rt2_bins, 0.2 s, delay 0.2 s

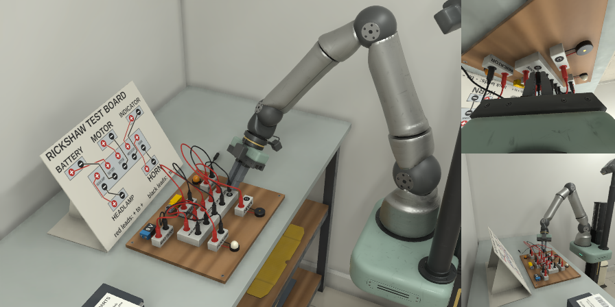R 499 126 68, 25 53 -81, -91 42 0, 10. Camera -100 1265 1048, 39 -73 -56, -89 -46 -2

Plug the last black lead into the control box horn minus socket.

0 128 128 126 128 128 128 254
